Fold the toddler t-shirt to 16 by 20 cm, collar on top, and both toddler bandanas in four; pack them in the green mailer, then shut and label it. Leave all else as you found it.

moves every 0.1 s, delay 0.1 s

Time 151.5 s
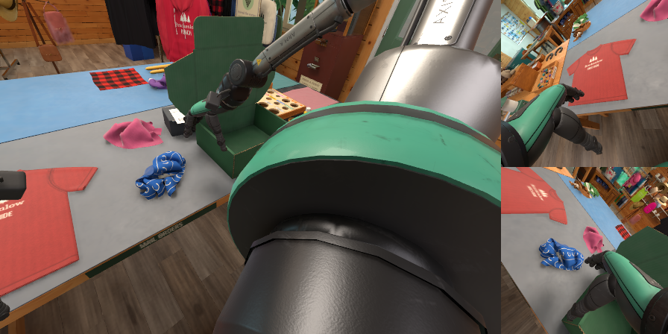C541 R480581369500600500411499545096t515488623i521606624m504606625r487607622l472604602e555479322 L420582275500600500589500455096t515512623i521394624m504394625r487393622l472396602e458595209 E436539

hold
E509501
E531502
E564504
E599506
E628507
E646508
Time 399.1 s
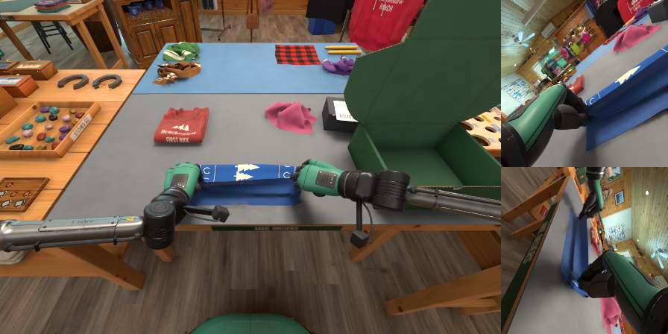C549 R538612335491584554406475524000t514543624i519552626m504550626r487547622l472549609e625542257 L468613336500591542500542409000t516457625i523449626m504452625r488453622l472451609e390552268 E500543

R501480521500501501500 L500483521496500500500e501487509
R501480523500501501500 L500482523496500500500
R501480525501502501500 L499481526495500500500
R500481527501502501500 L499482527495500500500
R500482528501502501500 L500483528495500499500
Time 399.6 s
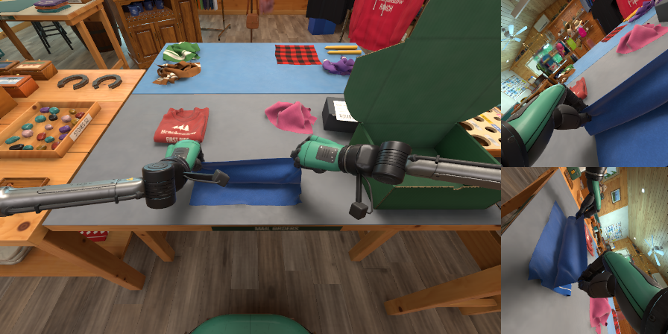C549 R538601349491583555407473526000t514543624i519552626m504550626r487547622l472549609e622534264 L468604349500594534500534406000t516457625i523449626m504452625r488453622l472451609e392547273 E500543

R500483529500501501500 L500485529496500500500
R500486529500501502500 L499486529496501500500
R500486529501502502500 L499487528496501500500e509490513
R501489527 L500488526496500499500e509490513
R501491525 L500490524497500500500e509491512
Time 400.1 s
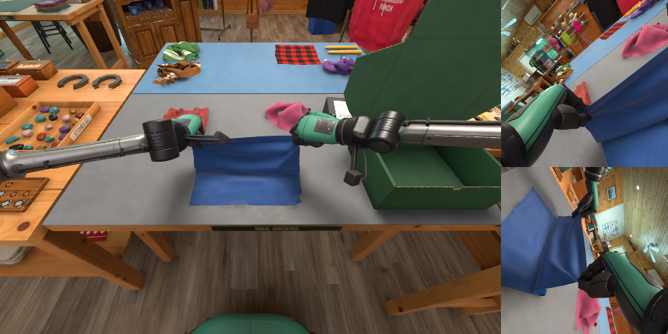C549 R537594363490583555409470528000t514543624i519552626m504550626r487547622l472549609e614522275 L468598363500596527500527404000t516457625i523449626m504452625r488453622l472451609e396542279 E500543

R502491523501501500500e481479516 L500492521497500500500e509495510
R501494517e488491510 L499495516
R501497504e499499501 L500497505
R500499492e507502494 L500498493501500500500
R501500484e514510488 L500500485502500500500
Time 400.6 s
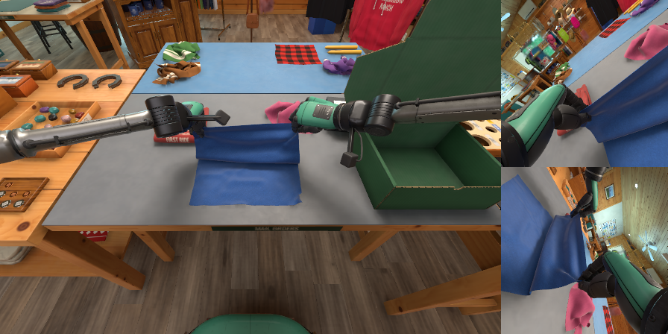C549 R538593367490582556409470528000t514543624i519552626m504550626r487547622l472549609e610515279 L468596367500597525500525403000t516457625i523449626m504452625r488453622l472451609e398541281 E500543

R500500481499499499500e516513486 L499501481502500500500
R500502479 L499502480502500500500e491501491
R500506478499499499500 L499504480503500500500
R500503480500498499500e514517484 L500502481504500500500
R501516476e514527484 L500514477503500500500
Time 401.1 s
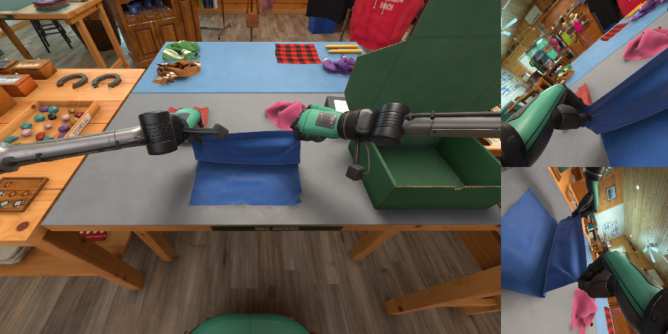C549 R538594357490583555408471527000t514543624i519552626m504550626r487547622l472549609e617522272 L468597357500596530500530404000t516457625i523449626m504452625r488453622l472451609e394542277 E500543

R500518477500498498500e512526485 L500516479504500500500
R500518479 L500516480505500500500
R500521478499499499500 L500521478504500500500
R501519478499499499500 L500517479505500500500
R500517478500498499500 L500516479504500500500
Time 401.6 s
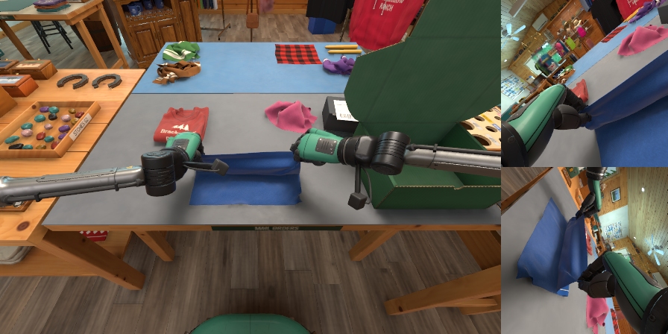C549 R538603346491584554407474525000t514543624i519552626m504550626r487547622l472549609e622534265 L468606347500593537500537407000t516457625i523449626m504452625r488453622l472451609e391547272 E500543

R501517478500499499500 L500515479503500500500
R500515480500499499500 L499515480503500500500
R501515481 L500514481503500500500
R500514483 L499512483503500500500
R500513484 L500511485
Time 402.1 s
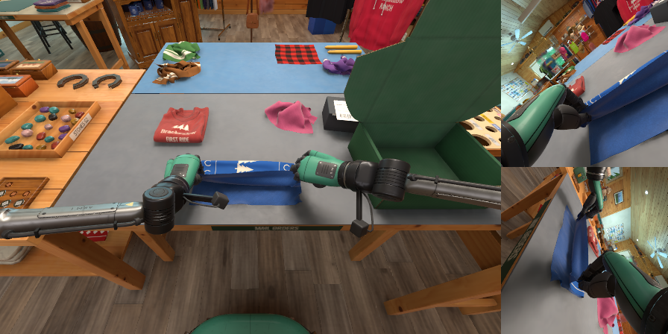C549 R538611336491584554406475524000t514543624i519552626m504550626r487547622l472549609e624541258 L468613337500591542500542409000t516457625i523449626m504452625r488453622l472451609e390552268 E500543

R500510487 L500509487502500500500e500503498
R501508489500499499500 L500507489
R501505493 L500504493
R500502497
hold
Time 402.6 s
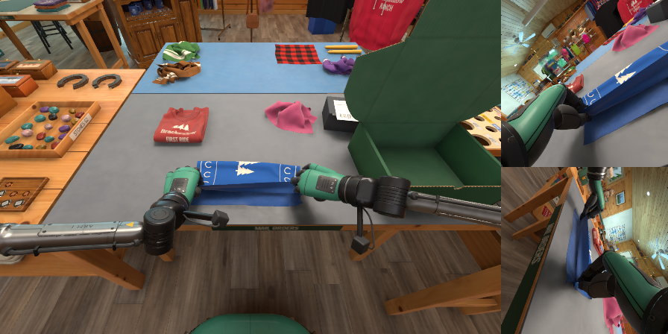C549 R538615332492584554406476523000t514543624i519552626m504550626r487547622l472549609e625543255 L468616333500590544500544410000t516457625i523449626m504452625r488453622l472451609e390553267 E500543

L499500500
hold
Rt503517493i501487496m500495498r500502500l500502500 L499500500498500500500t501481492i497510496m500503498r500499500l500499500
Rt502503497i501498499m500505499r499511501l499507501 L500500500495500500500t500495497i498498500m500494500r499492500l497492501
Rt501487500i501512500m500516501r500516500l499517501 L500499499492500500500t500511499i499488500m500487500r500484500l499484501
R500500500498500499500t500482500i500517500m501514499r500516500l500519500 L500499499490500500500t500516499i499488499m500483500r500482500l500482500
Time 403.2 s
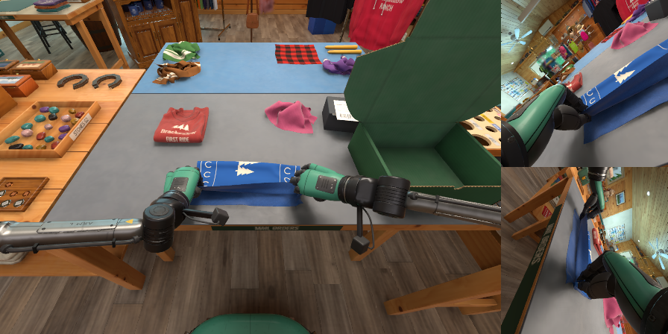C549 R538615332492584554406476523000t515540624i521555626m504556625r487556622l471557610e625543255 L468616332500593538500538407000t514459624i522446627m504446625r487445622l470443610e390552267 E500543

R500499500497500498500t500482501i500518499m500514500r501509499l501513499 L500498499490500500500t501517500i499488498m500485500r501488500l502489499
R500499500497500498500t500491500i500509499r500508500l501507499 L501499498490500500500t500510500i499490499m500492500r500494500l501494499
R500499499497499498500i500502500m500504500l501503500 L501500498490500500500t500503500i500495500
R501499499497499498500r500504500 L501500498490500500500
R501498499497499498500 L500500498490500500500
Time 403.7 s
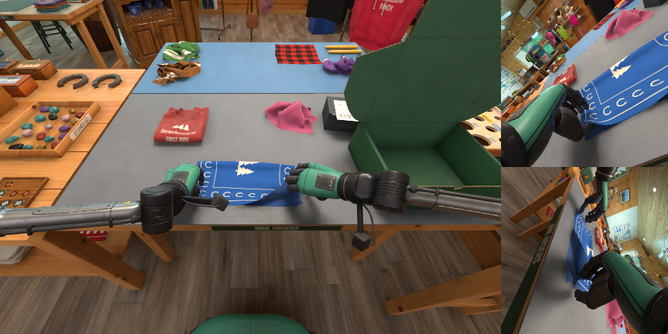C549 R538615331494587549405480523031t515524624i521570626m504570625r487569622l473571609e625540258 L468616331500598521501521402027t515474624i521433625m504432625r487432622l472430609e390550269 E500543

R500499499497500499500 L500500497490500500500
R500498500496501499500 L501499496491500500500
R501498501495502499500 L501500494494500500500
R503496501494503499500 L500500493497500500500l501500500
R504495501494504500500 L500500491498500500500
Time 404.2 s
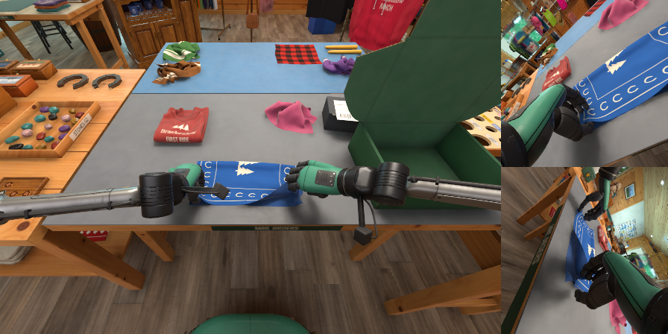C549 R539614331497591542405484528031t515524624i521569626m504570625r487570622l473572609e624537260 L468616328500600509501509400026t515474624i521433625m504432625r487432622l472430609e390548270 E500543

R504494502494504500500 L501499489497500500500e498496499
R505493502494504500500 L501500487e498496499
R505492502494504500500 L500500487498500500500
R506493502493505500500 L500501487497500500500
R505492502493505500500 L500500488497500500500
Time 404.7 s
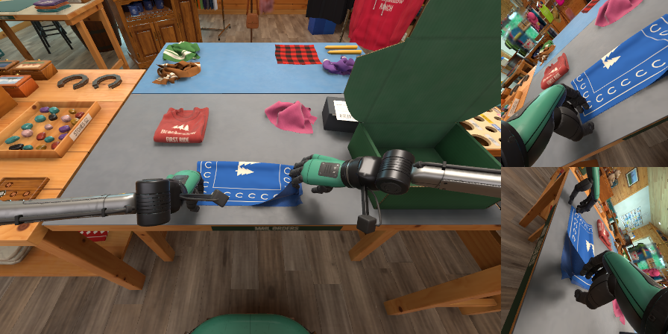C549 R541611332499594533407487535031t515524624i521569626m504570625r487570622l473572609e624533261 L468617322500600505501505400026t515474624i521433625m504432625r487432622l473430609e389547269 E500543

R504491503494504500500 L501500490497500500500
R504491503494504500500e499491503 L501500492497500500500
R503491503493506501500 L501499494
R502492503492507501500 L499498497498501500500
R502491504492508501500 L499496499499502500500
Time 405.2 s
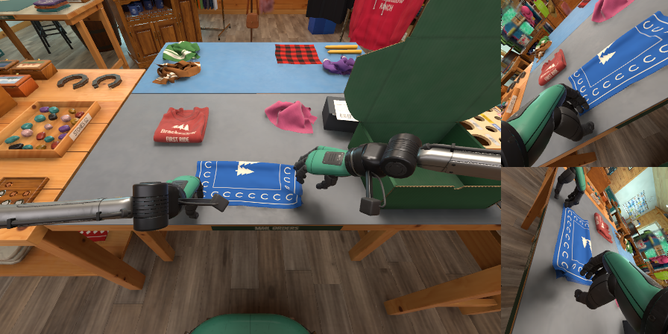C549 R543606333501598520412491546031t515524624i521569626m504570625r487570622l473572609e624530262 L468616318500600500500500400026t515474624i521433625m504432625r487432622l473430609e388547268 E500543

R502490505493508501500 L498493501500503500500
R502490505493508501500 L497490501500503500500
R502490505493507501500 L495486502500503500500
R502489505492507501500 L494483503500503500500
R501488506492507501500 L493481505500503500500
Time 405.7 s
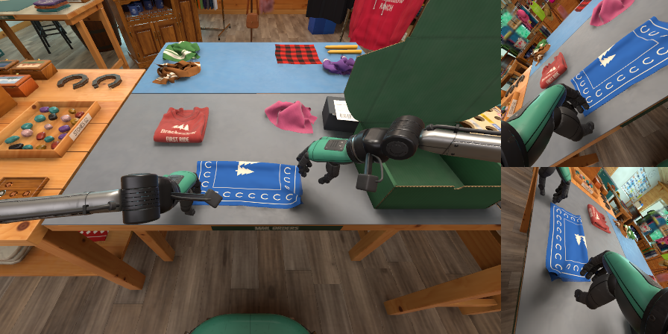C549 R544602335501600508418496557031t515524624i521569626m504570625r487570622l473572609e623528264 L467611319500600500495500400026t515474624i521433625m504432625r487432622l473430609e386544265 E500543

R501488506492508501500 L493480506500503500500
R501490505494506500500 L495483506500503500500
R500495502497503500500
hold
hold
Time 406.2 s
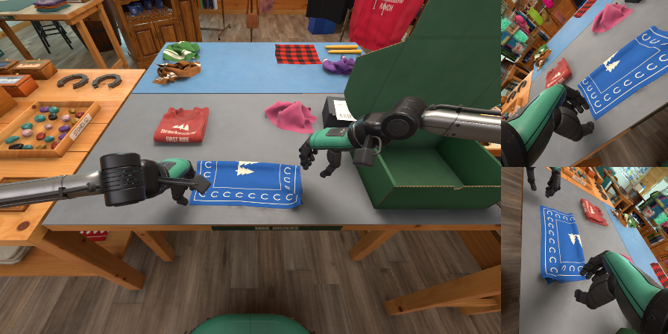C549 R544598336500600500423500564031t515524624i521569626m504570625r487570622l473572609e622527265 L465605321500600500491500400026t515474624i521433625m504432625r487432622l473430609e384541263 E500543

hold
B502500500
B510501500
B520502500
B528502500
L499502504 B531502501
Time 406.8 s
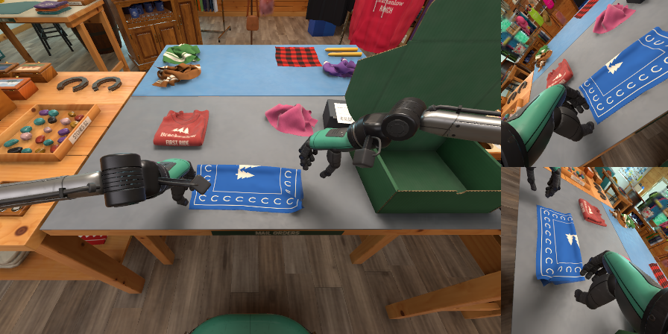C549 R544598336500600500423500564031t515524624i521569626m504570625r487570622l473572609e622527266 L465605321500600501491501400026t515474624i521433625m504432625r487432622l473430609e384541264 E500543

B530502501
B524502501
B514501500
hold
hold
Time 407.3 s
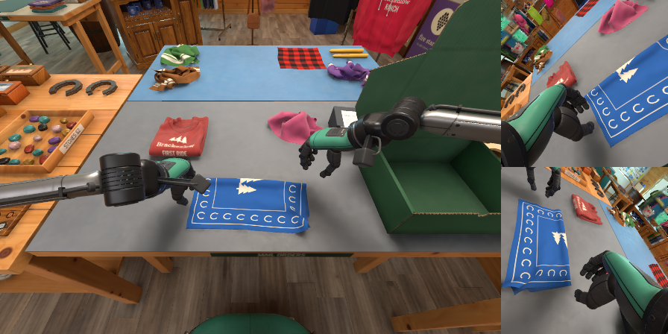C549 R544598336500600500423500564031t515524624i521569626m504570625r487570622l473572609e622527265 L465605321500600500491500400026t515474624i521433625m504432625r487432622l473430609e384541262 E500543

hold
hold
hold
hold
hold
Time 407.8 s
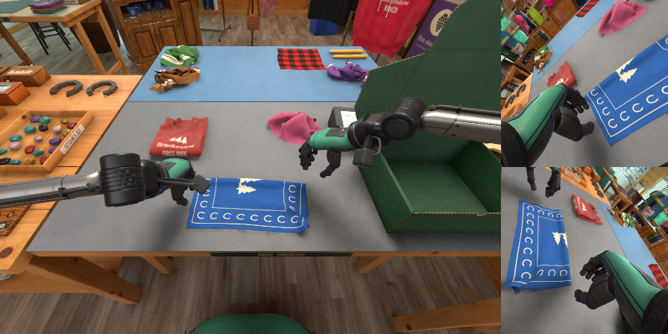C549 R544598336500600500423500564031t515524624i521569626m504570625r487570622l473572609e622527265 L465605321500600500491500400026t515474624i521433625m504432625r487432622l473430609e384541263 E500543

hold
R495500495500498500500t500497500i500503499m500503500r500503500l500503500 L500499501500503500500t500505500i500495500m500495500r500495500l500495500
R490500492500496500500 L500499504500506500500
R486500488500494500500i500503500m500502500 L500499506500509500500
R484500487500493500500 L500499505500510500500t500501500
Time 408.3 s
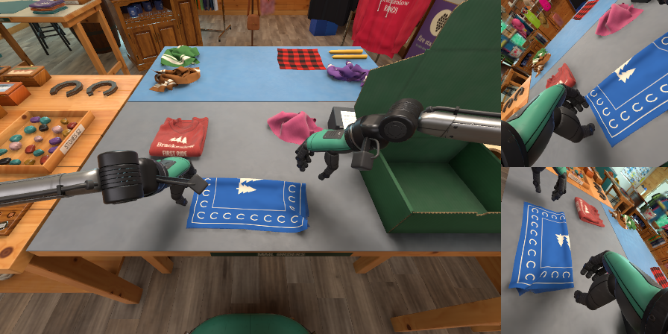C549 R540598333500600500419500559036t515521624i521573625m504572625r487573622l473574610e621527266 L465604322500600500483500402036t515479624i521428625m504428625r487428622l473426609e384540262 E500543

R482501485500492500500 L500499506501511500500
R481501484500492501500 L501499506501512500500
R479501484500491501500 L501499507500513500500
R477501484500491501500 L501499507500514499500
R475501484500490500500 L501498508500515499500
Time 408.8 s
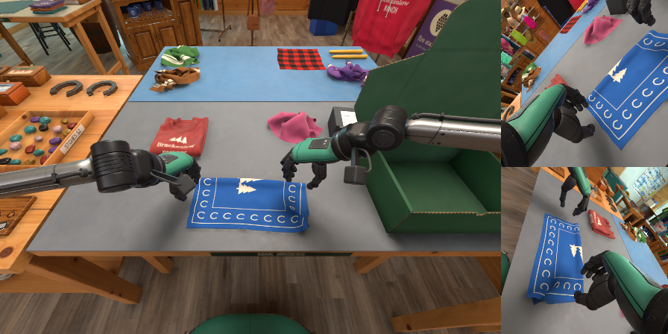C549 R531599326499600500412499548036t515521624i521573625m504572625r487573622l473574609e619528269 L465604326500600501464501407036t515479624i521428625m504428625r487427622l473426609e382539261 E500543

R474501484500490500500e490498514 L501499508500515500500
R472502484500489501500e488497516 L502499508500516500500
R471502485500489501500 L502500508500517500500
R471502486501489501500 L502499508501517499500
R470502488501489501500 L502499507501517499500
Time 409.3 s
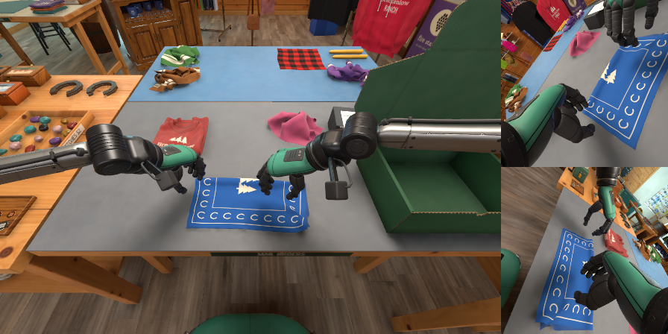C549 R517600318499600500405499531036t515521624i521573625m504572625r487573622l473574609e613527277 L466604330501600501439501421036t515479624i521428625m504428625r487427622l473426609e383538262 E500543

R469503489500490501500 L502499507500517500500
R468503491500491500500 L503500507500517500500
R467503492500493500500e475500521 L503500507500518500500e504497509
R465503493500494501500e473500521 L503500507501518499500e505497510
R465503493500495501500 L503501507501517500500
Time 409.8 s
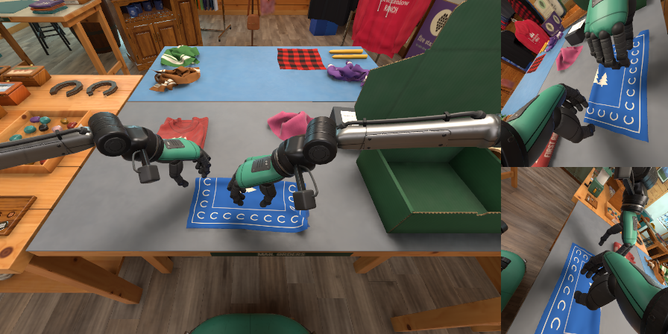C549 R499602313498600500401498515036t515521624i521573625m504572625r487573622l473574609e602528288 L467604334502600501416502445036t515479624i521428625m504428625r487427622l473426609e385536266 E500543

R465504493500496501500 L503503506500517500500
R467503494500496500500 L504504505500516500500
R468504495501495500500 L504506505500516499500
R471505496501495501500 L504508505500515499500
R473506497500496501500e476504510 L504508505500515500500
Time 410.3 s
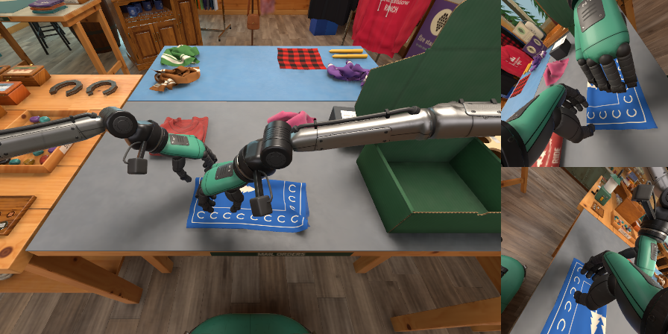C549 R483604311498600500400498507036t515521624i521573625m504572625r487573622l473574609e588530296 L469607336503600500405503470036t515479624i521428625m504428625r487427622l473426609e389539271 E500543

R477506498500497501500 L504508504500514500500
R480507499500497500500 L504508504501513500500
R484509499 L503508503500511500500
R486511500 L504506503500510500500
R489513500 L503506502500509500500
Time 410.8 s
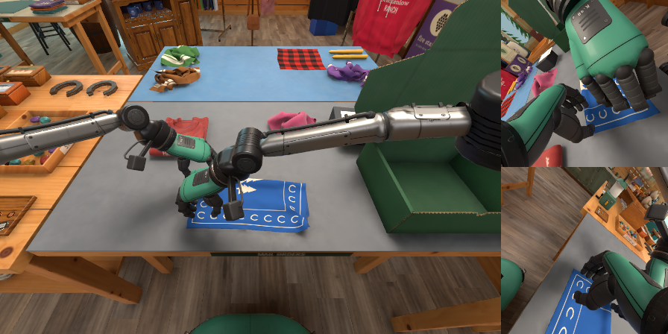C549 R474609311498600500400498504036t515521624i521573625m504572625r487573622l473574609e578533299 L471611338503600500400503491036t515479624i521428625m504428625r487427622l473426609e394543276 E500543

R492513499 L503506501500508500500
R496508500501500501500 L501503501500505500500
hold
R500500500
hold
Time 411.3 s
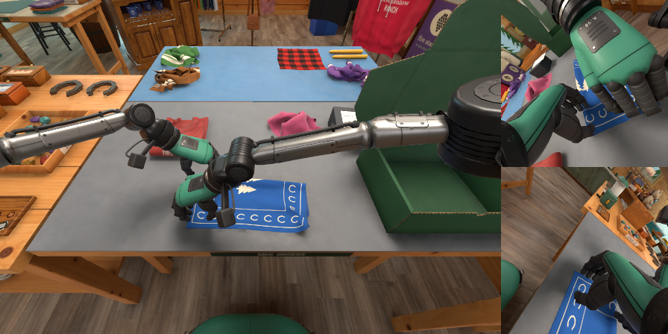C549 R472612311497600500400497504036t515521624i521573625m504572625r487573622l473574609e575536300 L472612339503600500400503497036t515479624i521428625m504428625r487427622l473426609e395544278 E500543

hold
R499502501 L499502499
R497504501 L499505498
R496507501 L498508498
R496508502 L498509498
R498509501 L499510499
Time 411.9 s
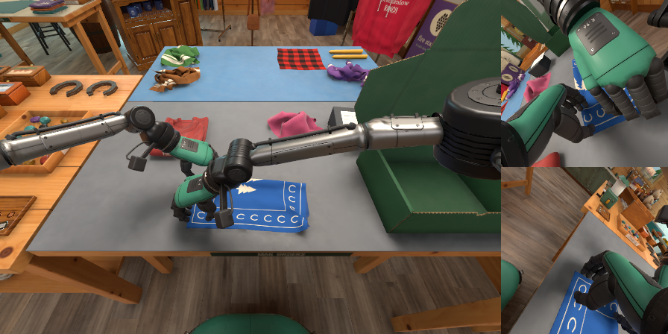C549 R471615311497600500400497504036t515521624i521573625m504572625r487573622l473574609e574538300 L471615338503600500400503497036t515479624i521428625m504428625r487427622l473426609e395545277 E500543

R499508500 L500509500
R500507500 L500508500
R500506500 L500507500
R500504500e499500500
Re498498501
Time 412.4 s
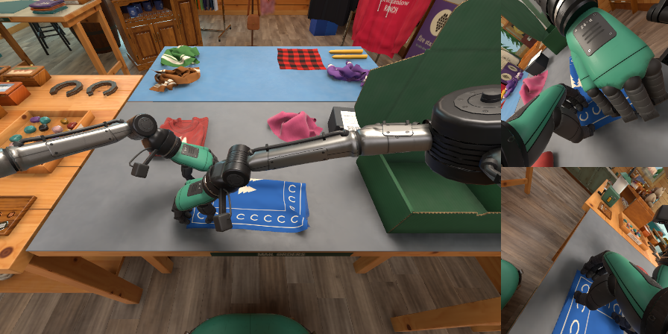C549 R470617311497600500400497504037t515521624i521573625m504572625r487573622l473574609e573539300 L471618338503600500400503496036t515479624i521428625m504428625r487427622l473426609e396547278 E500543

hold
Rt500500501
hold
R501503500t500505500i500495500m500495500r500495500l500496500 Lt500495500i500503500m500504500r500506500l500505500
R502503500 L502502500
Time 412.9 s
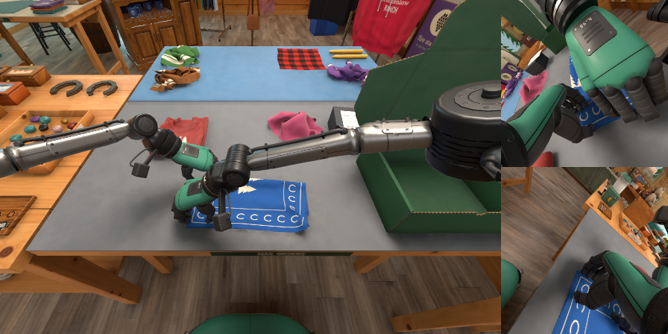C549 R470617312498600501400498504035t515521625i521572625m504571625r487572622l473574610e572538300 L471618338502600500400502497035t515478624i521429625m504428625r487429622l473427609e396547278 E500543

Rt500506500i500495500m500495500r500495500l500496500 L503502500i500503500m500504500r500506500l500505500
R502503500i500495500m500495500r500495500l500495500 L503502500t500496500i500503500m500504500r500506500l500505500
R502503500t500504500i500495500m500495500r500495500l500495500 L503502500i500503500m500504500r500506500l500505500e501497502
R503503500t500505500i500495500m500495500r500495500l500494500 L503502500t501496500i500503500m500504500r500506500l500505500
Rt500505500i500494500m500495500r500495500l500494500 L504502500t501496500i500503500m500504500r500506500l500505500
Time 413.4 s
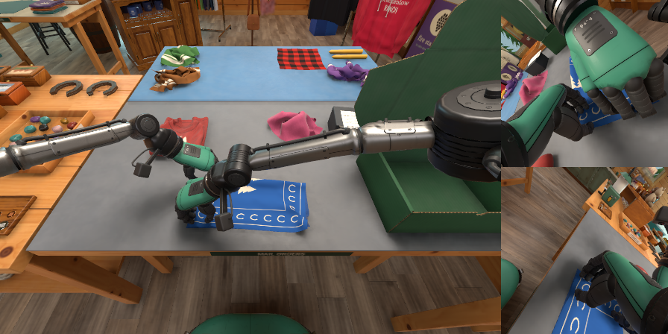C549 R471617312498600501400498504022t515526625i521563626m504563625r487563622l472566610e573538300 L472618338502600500400502497024t514474624i521434625m504435625r487439622l472435609e397546279 E500543

R502503500t500505500i500495500m500495500r500495500l500494500 L503501500t501495500i500503500m500504500r500506500l500505500
R502503500t500506500i500494500m500495500r500495500l500494500 L503501500t501495500i500503500m500504500r500506500l500505500
R502503500t500506500i500494500m500495500r500495500l500494500 L503502500t500495500i500503500m500504500r500506500l500505500
R502503500t500506500i500494500m500495500r500495500l500494500 L503502500t500495500i500503500m500504500r500506499l500505500
R502504499t500507500i500494500m500495500r500494500l500494500 L503501500t500495500i500504500m500505500r500506499l500505500
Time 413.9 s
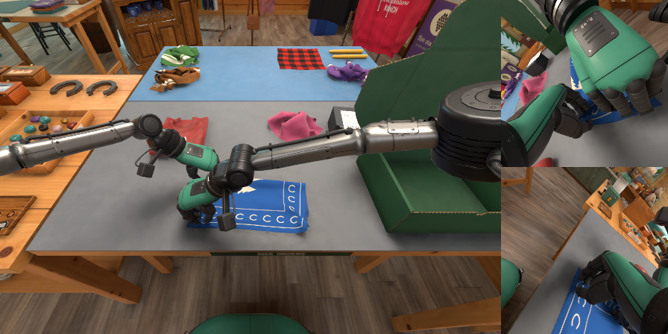C549 R472617312497600501400497504006t515533625i521554626m504554625r487555622l472555610e574538300 L474618338502600500400502497012t515467624i521439625m504442625r487449622l472444609e397546279 E500543

R502504499t500507499i500494499m500495500r500494500l500494500 Lt500495500m500505500r500505500l500505500
Rt500508499i500494498m500495500r500494500l500495499 Lt500495500i500504500m500505500l500505500
Rt500502499m500494499r500495500 Lt500494500i500504500m500505500l500505500
Rt501508498m500498499 Lt500494500i500504500m500505500
R501504500t502516495i499492498m500497498 Lt501494500i500504500m500505500
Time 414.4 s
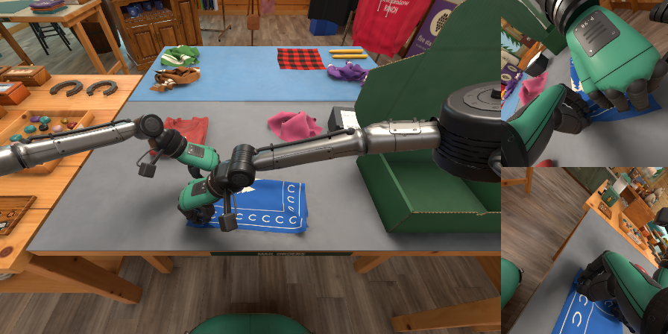C549 R472617311497600501400497504001t514535625i521550625m504550626r487547622l472549609e575538300 L474618338502600500400502497001t514462625i521444625m504448626r487453622l472451609e397546280 E500543

Rt503524492i499489496m500495497 Lt501492499i500504500m500506499
Rt503524491i499487495 Lt501495499i500505500
Rm501495497 L500502500t501497499i500505500m501502499
Rt503522491m501494497 Li500506499
R501503500i496488495 Lt501493498i500503499m501503499
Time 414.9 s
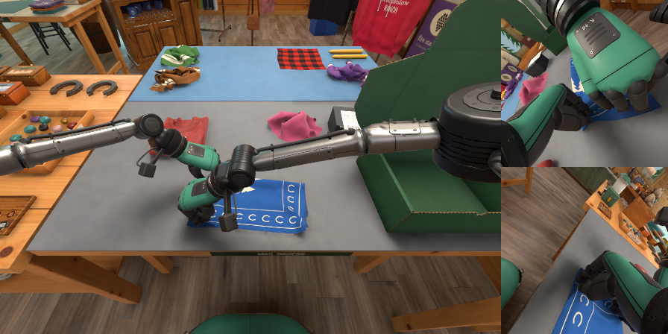C549 R472617311497600501400497504000t514539624i524549625m504551625r487547622l472549609e575538300 L475618338503600500400503497000t515462626i521448626m504450626r487453622l472451609e397546280 E500543

Lt501485495i499506497m500506498
Lt502477492i499510496m500507497
Lt503473490i499511495m501508496
hold
Lt503472490i498511495m501508496
Rt504521492
R501500500t504515494i498494497m501498498r500505500l499504501
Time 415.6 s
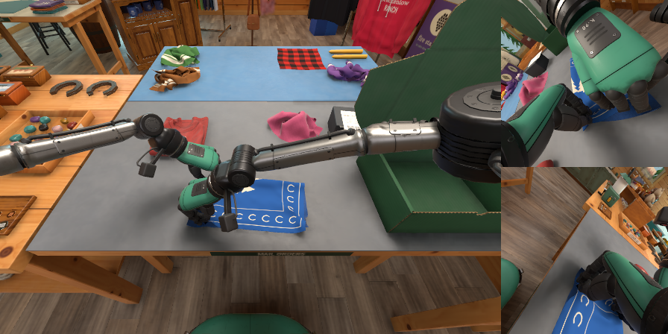C549 R472617311497600501400497504000t513539624i522549625m504550625r487547622l472549609e575538300 L475618338503600500400503497000t515461626i521450626m503451626r487453622l472451609e397546280 E500543

R501497500t503499498i499510501m500510500r500511501l498514502
R500496501t502486500i500519501m500515500r499520501l500520501
Rt503483500i500522500m500519500r500521501
R498499500t501484501i500517498m500513500r501513499
R498499500t500493500i499508498r501506499l501507499
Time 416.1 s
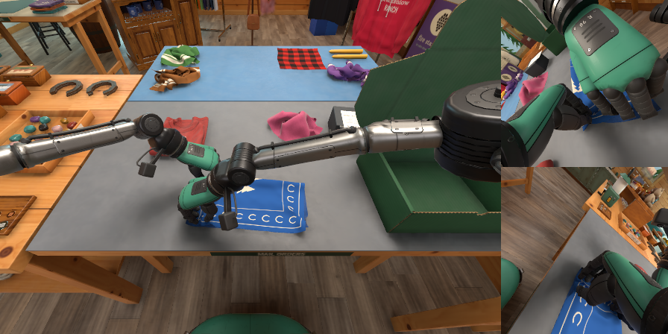C549 R472616311497600501400497504031t515524624i521569626m504570625r487570623l472569610e575538300 L475618338503600500400503497000t514461626i521450626m503451626r487453622l472451609e397546279 E500543

R497499500i500502500l501505499
R497500500
R496500500
R497500500
R497499501
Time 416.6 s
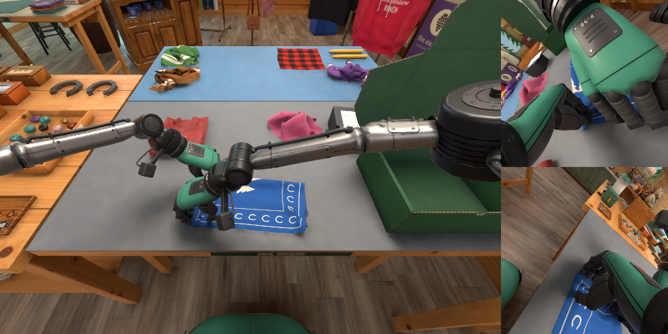C549 R471616311497600500400497504035t515522624i521572626m504572625r488572622l473574609e573538300 L475618338503600500400503497000t514461626i521450626m503451626r487453622l472451609e397546279 E500543

R498500501
R498500500
hold
R499501500
hold
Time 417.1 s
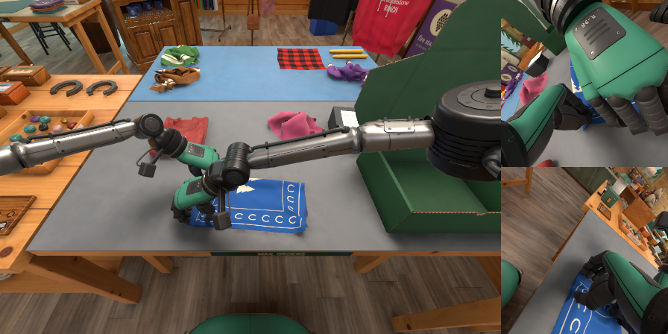C549 R470616311497600501400497504035t515522624i521571626m504572625r488572622l473574609e573538300 L475618338503600500400503497000t514461626i521450626m503451626r487453622l472451609e397546279 E500543

R500502500
R500503500
R500504500
R500504501
R500503501
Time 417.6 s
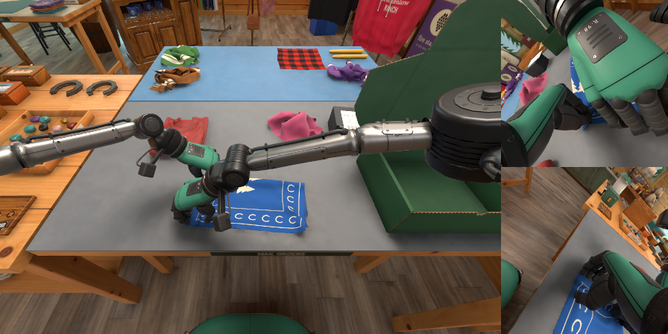C549 R470617311497600500400497504035t515522624i521571626m504572625r488572622l473574609e572539300 L475618338503600500400503497000t514461626i521450626m503451626r487453622l472451609e397546279 E500543

Rt500501501
hold
Rt499501501
hold
Rt499505500i500495500m500496501r500495500l500495500
R501504500t499506500r500494500
R502504500t500507500i500494500m500495500r500494500l500495500
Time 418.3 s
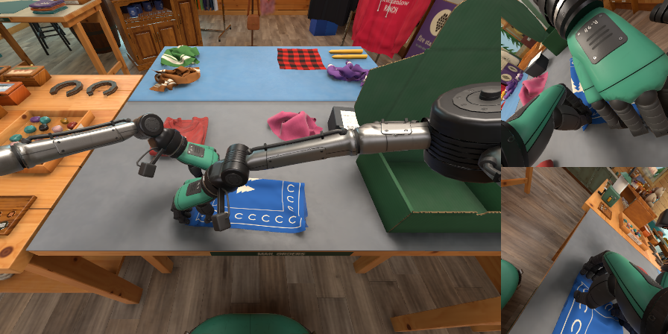C549 R470617312498600501400498504032t515523625i521569626m504570626r488569622l473572609e572539300 L475618338503600500400503497000t514461626i521450626m503451626r487453622l472451609e397546280 E500543

R503504500t500507500i500494500m500494500r500494500l500495500
Rt500507500i500494500m500494500r500494500l500495500
R502504500t500507499i500494500m500494500r500494500l500495500
R502504500t500508499i500494499m500494499r500494499l500495500
R503504501t500507499i500494499m500494499r500494499l500495500
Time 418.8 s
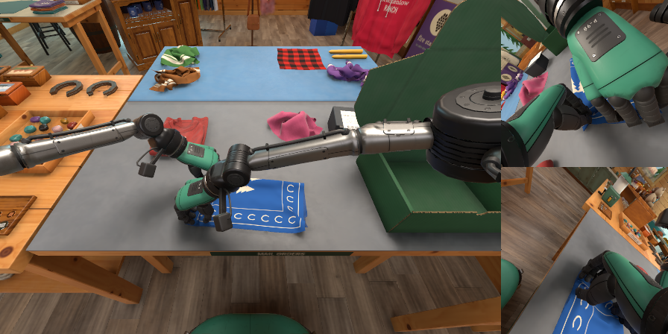C549 R471617311498600501400498504015t515530625i521560626m504561626r488559622l472564609e573539300 L474618338503600500400503497000t514461626i521450626m503451626r487453622l472451609e397546280 E500543

Ri500495500m500495500r500494500l500495500
R502503500t500505500i500496500m500495500l500495500
R502503500t500504500i500496500m500495500r500495500l500495500
R503503500t500505500i500495500m500495500r500494500l500495500
Rt501506500i500495500m500495500l500495500
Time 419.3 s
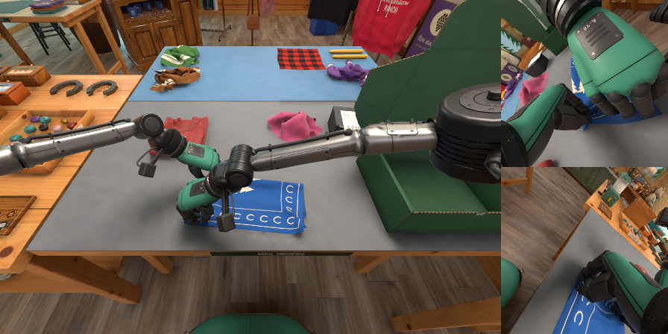C549 R472617311497600501400497504001t514537625i522553626m504553626r487550622l472555609e574539300 L475618338503600500400503497000t514461626i521450626m503451626r487453622l472451609e397546280 E500543

Rt501506500i499494499m500494500l500495500
Ri499496499m500497500l500495500
Rt501511496i499492497m501497498
Rt502519493i499488495m501494496
Rt503525490i498485494m501492496
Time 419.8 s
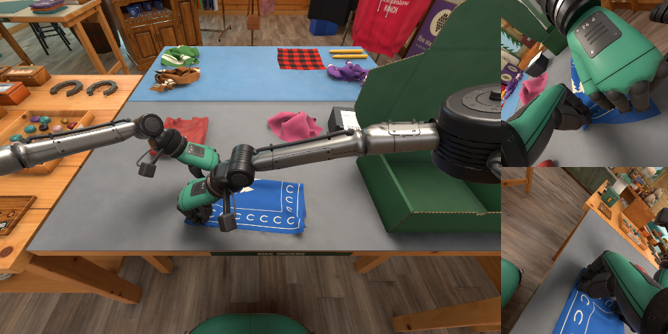C549 R472617311497600501400497504000t514538625i521550626m504550626r488547622l472549609e575539300 L475618338503600500400503497000t514461626i521450626m503451626r487453622l472451609e397546280 E500543

hold
hold
hold
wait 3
R502499501 L500498500
R503494501 L501493500
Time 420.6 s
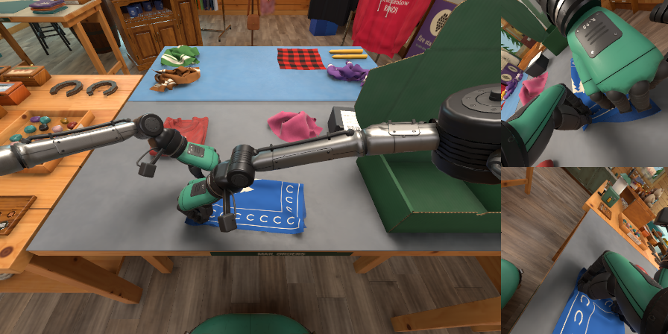C549 R472617311497600501400497504000t513538625i518548625m504548625r488547622l472548609e575538300 L475617338503600500400503497000t514461626i521450626m503451626r487453622l472451609e397546279 E500543

R504489501 L502487500
R504484500e504487500 L504484500
R506483499e506487499 L506483499
R508483499500500499500 L508483499500500501500
R511485499 L510485499
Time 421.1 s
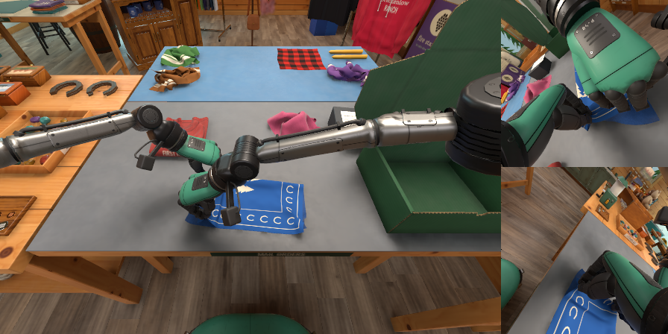C549 R475609311498600501400498504000t513538625i518548625m504548626r488547622l472548609e578534299 L477610338502600500400502497000t514461626i521450626m503451626r487453622l472451609e397543280 E500543

R514486499499500498500 L513486499500500501500
R515488499 L516488499500500501500
R515489499 L517489499500500501500
R515492499500500499500 L515492499500500501500
R513494499 L513493499
